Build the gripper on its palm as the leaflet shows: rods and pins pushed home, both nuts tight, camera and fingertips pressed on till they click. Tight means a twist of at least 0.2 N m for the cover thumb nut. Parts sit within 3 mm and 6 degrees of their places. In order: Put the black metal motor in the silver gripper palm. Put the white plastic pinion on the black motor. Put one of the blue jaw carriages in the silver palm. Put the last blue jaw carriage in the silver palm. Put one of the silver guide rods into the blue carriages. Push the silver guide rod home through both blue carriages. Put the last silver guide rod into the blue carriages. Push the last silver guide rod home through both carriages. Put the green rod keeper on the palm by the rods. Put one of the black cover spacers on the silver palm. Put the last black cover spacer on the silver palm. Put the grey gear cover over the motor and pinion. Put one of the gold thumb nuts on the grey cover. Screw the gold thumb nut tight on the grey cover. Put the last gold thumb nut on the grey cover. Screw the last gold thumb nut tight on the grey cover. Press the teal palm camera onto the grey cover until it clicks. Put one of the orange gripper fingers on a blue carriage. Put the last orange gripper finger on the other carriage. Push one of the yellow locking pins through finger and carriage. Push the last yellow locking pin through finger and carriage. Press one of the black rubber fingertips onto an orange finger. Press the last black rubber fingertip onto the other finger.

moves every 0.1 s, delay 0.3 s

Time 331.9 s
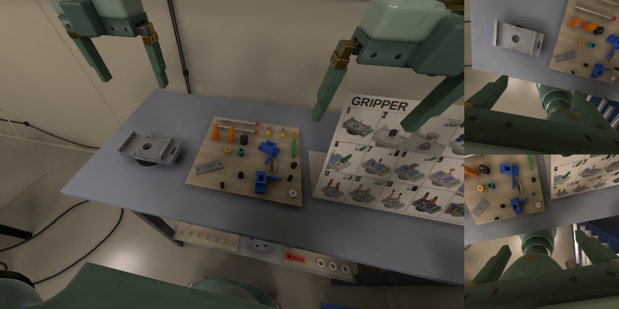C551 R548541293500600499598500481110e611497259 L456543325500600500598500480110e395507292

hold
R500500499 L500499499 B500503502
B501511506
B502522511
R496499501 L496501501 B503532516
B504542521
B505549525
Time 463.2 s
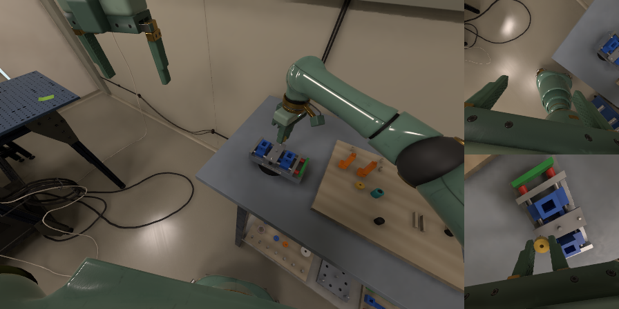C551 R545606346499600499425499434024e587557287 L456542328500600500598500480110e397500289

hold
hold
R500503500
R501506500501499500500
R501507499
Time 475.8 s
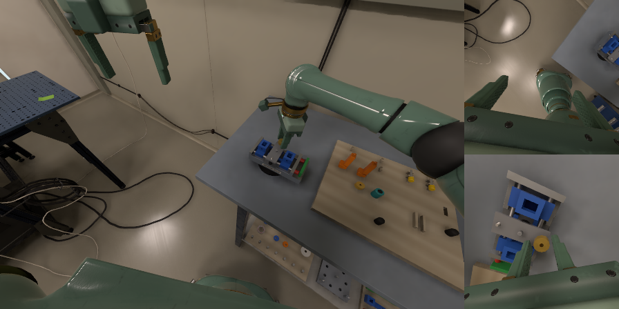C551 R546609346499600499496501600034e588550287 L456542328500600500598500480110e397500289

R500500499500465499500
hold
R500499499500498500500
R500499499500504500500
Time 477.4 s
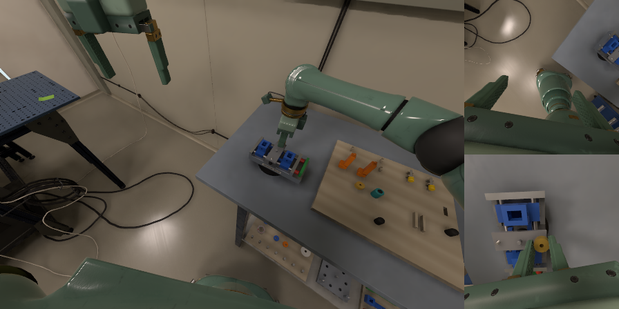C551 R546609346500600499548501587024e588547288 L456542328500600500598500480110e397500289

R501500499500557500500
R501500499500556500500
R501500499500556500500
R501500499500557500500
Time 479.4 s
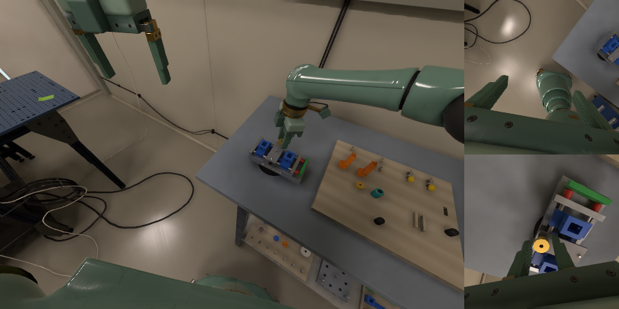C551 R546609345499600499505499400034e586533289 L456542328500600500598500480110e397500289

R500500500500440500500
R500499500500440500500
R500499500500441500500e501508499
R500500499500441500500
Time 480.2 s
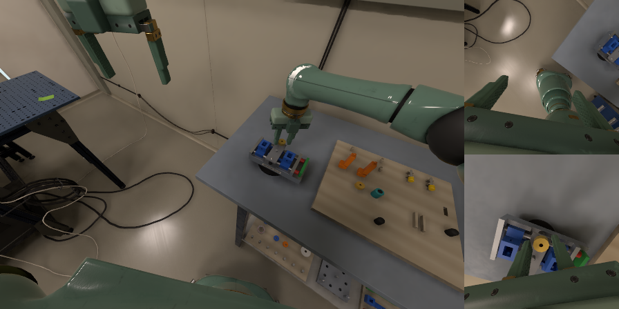C551 R546609346499600499599501514034e588542288 L456542328500600500598500480110e397500289

R500499499500440500500
R500499500500440499500
R499500500500441500500
R499500499500441500500
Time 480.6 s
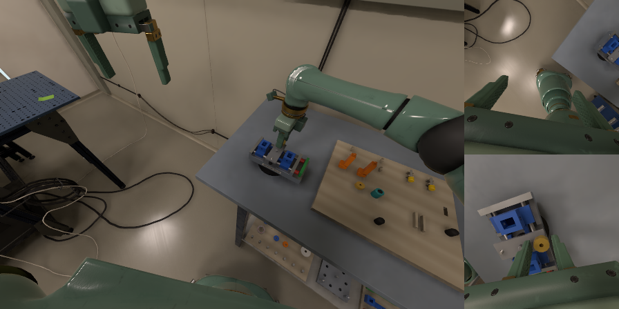C551 R546610346499600499562501578034e589547288 L456542328500600500598500480110e397500289

R500500499500440500500e500507499
R500499499501441500500
R500500499501441500500
R500500499500441500500
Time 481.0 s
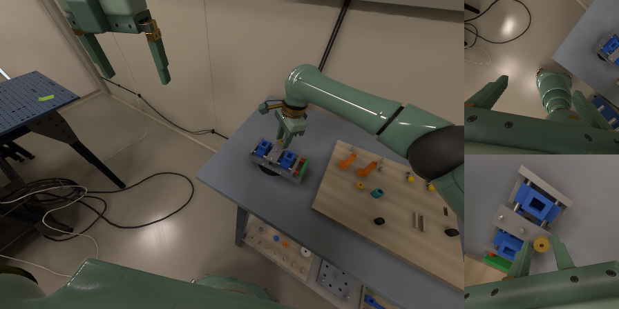C551 R546610346500600499479501598034e588551287 L456542328500600500598500480110e397500289

R500499500500441500500
R500499500500441500500
R500500499500454500466
R500500499500477500500
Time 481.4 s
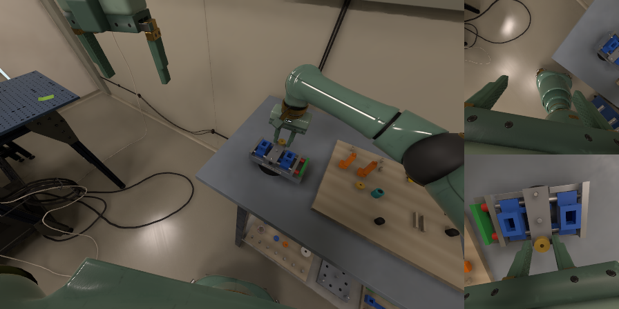C551 R546609345499600499407500537034e588555287 L456542328500600500598500480110e397500289

hold
hold
R500499500501513500500
R500499500501536500500
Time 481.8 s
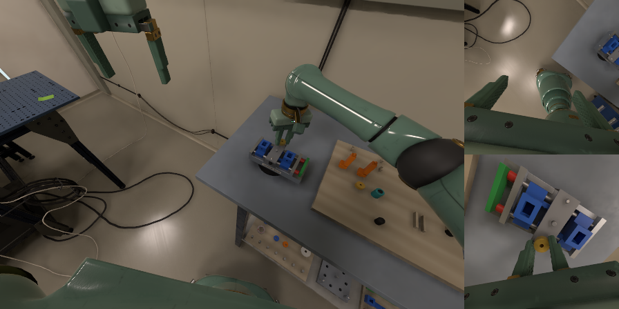C551 R546609345499600499401499484024e587557286 L456542328500600500598500480110e397500289

R500499500500552500500
R500499500500557500500
R500499500500558500500
R500500500500558500500e501488502
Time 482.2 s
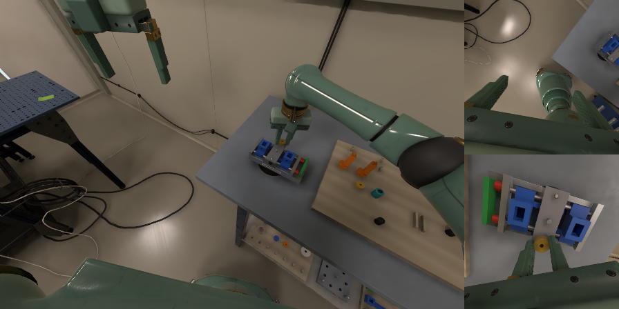C551 R546609345499600500402500518024e587557286 L456542328500600500598500480110e397500289

R500500500500558500500
R501500500500558500500
R501500500500558500500
R501500500500558500500
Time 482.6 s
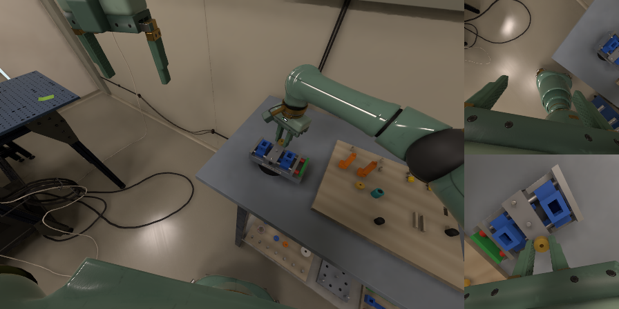C551 R545610346500600500449500586024e588553287 L456542328500600500598500480110e397500289

R501500500500558500500
R501500500500558500500
R501499499500558500500
R501499499500557500500e500487501
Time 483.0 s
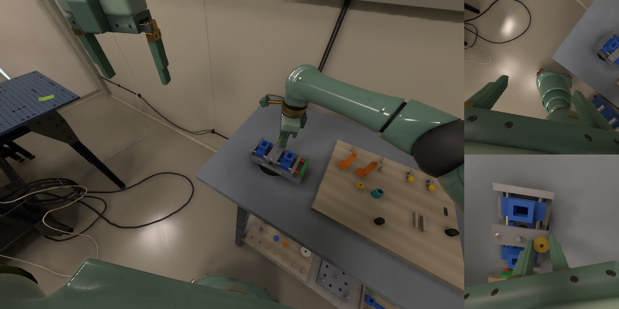C551 R546610346500600499531501595024e588549288 L456542328500600500598500480110e397500289

R501500499500558500500
R501500499500558500500
R501500499500558500500
R501500499500557500500
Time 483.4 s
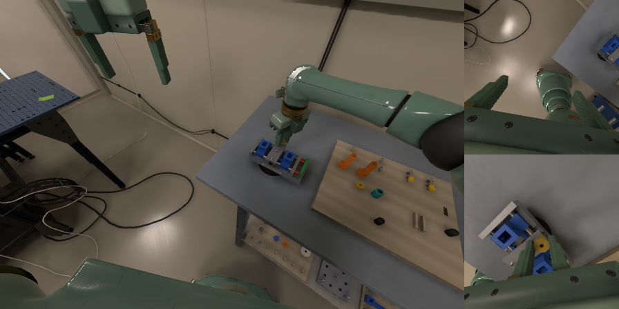C551 R546610346500600499592501539024e589545288 L456543328500600500598500480110e397500289

R501500499500558500500
R501500498500558500500e499487501
R500500498500558500500
R500500498500557500500
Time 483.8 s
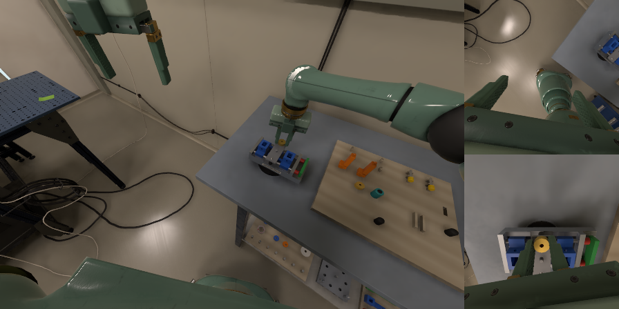C551 R546610346500600499589500455024e588541289 L456543328500600500598500480110e397500289

R500499498500544500500
R500499499500522500500
R500499499500506500500
hold
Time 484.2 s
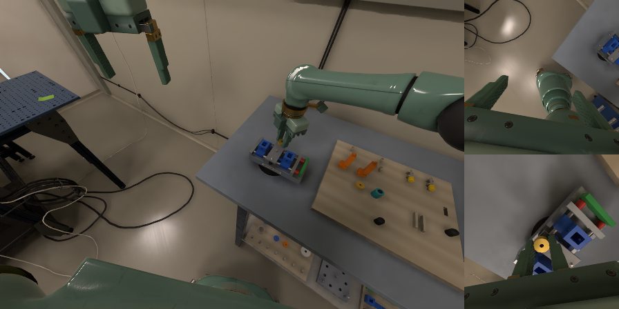C551 R546610346499600499527499404024e587535289 L456542328500600500598500480110e397500289

hold
R500499499500500500515
R500499499500500500510
hold
R500500499
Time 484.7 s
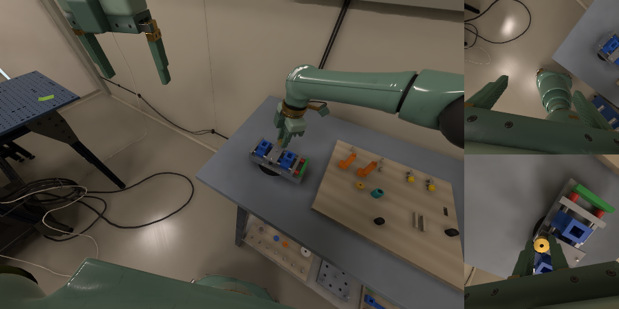C551 R546610346499600499516499401024e587534289 L456542328500600500598500480110e397500289

R500500499500487500500
R500500499500464500500
R500499500500448500500e502508499
R500500500500443500500
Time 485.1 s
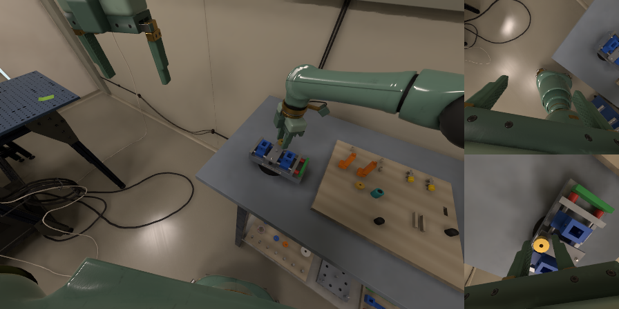C551 R546610346499600499516499401034e587534289 L456542328500600500598500480110e397500289

R500499500500443500500
R500500499500443500500
R501500500500442500500
R500500500500443500500
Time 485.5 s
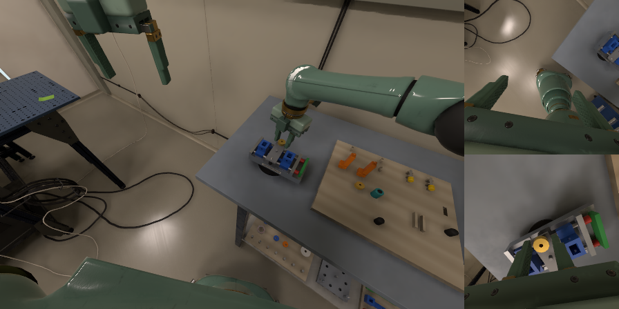C551 R546610346499600499573500432034e587538289 L456543328500600500598500480110e397500289

R500500500500443500500
R499499500500443500500
R500500499500443500500
R500500499500443500500e500507499
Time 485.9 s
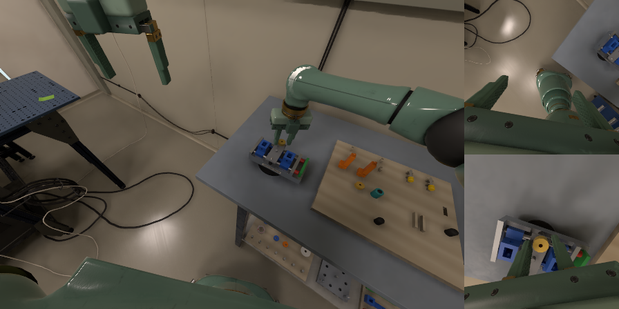C551 R546610346499600499599501510034e588543288 L456543328500600500598500480110e397500289

R500500500501443500500
R499499500501442500500
R499500499500443499500
R499499499500443500500
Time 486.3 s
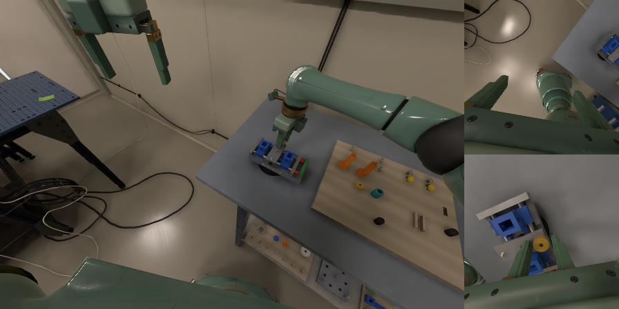C551 R546610346499600499559501581034e588548288 L456543328500600500598500480110e397500289

R500500499500443500500
R500499499500443500500
R500500499500443500500
R500500500501442500500
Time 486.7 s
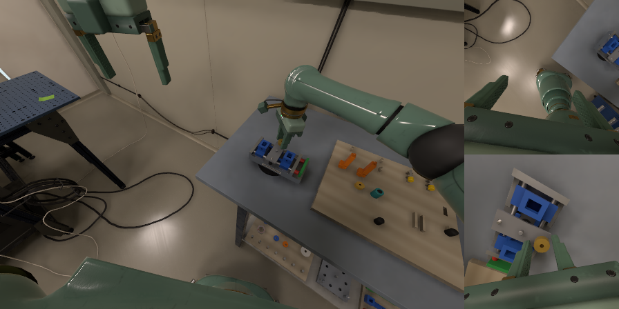C551 R545610346500600499478501598034e588551287 L456543328500600500598500480110e397500289

R500500500501456500466
R500499499500478500500
R500499499500494500500
hold
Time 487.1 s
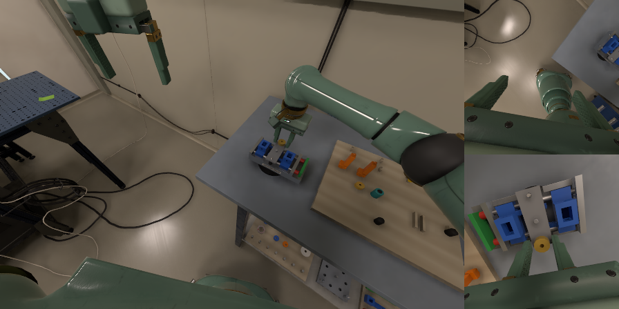C551 R546610346499600499412500548034e588556286 L456543328500600500598500480110e397500289

R500499499500513500500
R500499499500535500500
R500499499500551500500e502489502
R500499500500556500500
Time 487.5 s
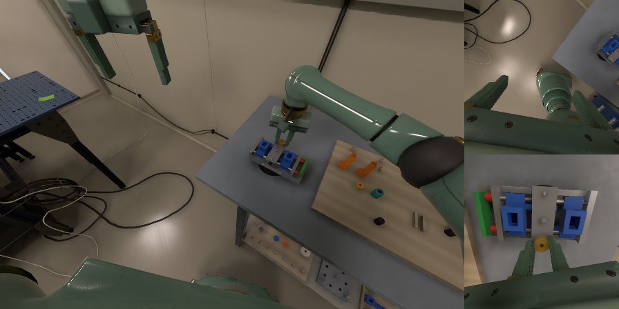C551 R546610346500600500405500530024e587556286 L456543328500600500598500480110e397500289

R500499500500556500500
R500499500500557500500
R500499500500557500500
R500499500500556500500
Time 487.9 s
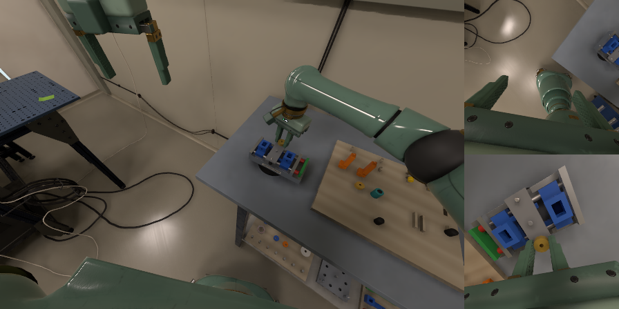C551 R546610346500600500441500581024e588553287 L456543328500600500598500480110e397500289

R500499500500557500500
R501499500500557500500
R501499500500557500500e501487502
R501499500500556500500
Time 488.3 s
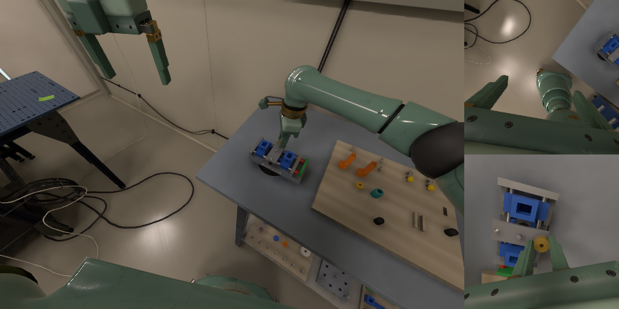C551 R546610346500600499511501599024e588550288 L456543328500600500598500480110e397500289

R501499499500557500500
R501499499500557500500
R501499499500557500500
R501499499500556500500
